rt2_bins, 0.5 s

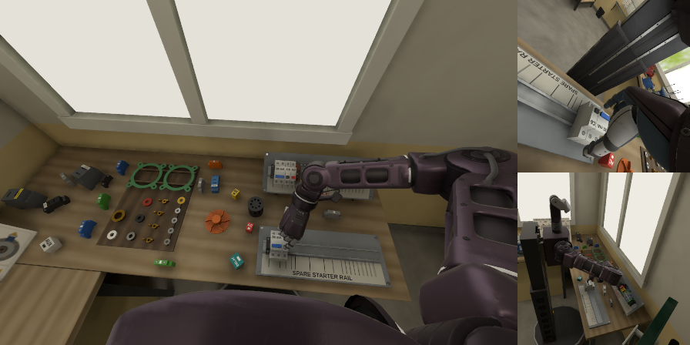R 286 -72 115, 5 17 -98, -97 24 -1, 48, tips 12 -2 105, 13 80 106, 5 37 62, -9 34 54, -18 33 47. Base. Camera 122 4 662, 56 5 -83, 8 -100 0

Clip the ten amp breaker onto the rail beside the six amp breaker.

0 145 122 126 128 129 59 103 128 128 128 128 128 128 128 128 128 128 128 128 128 128 129 128 128 128
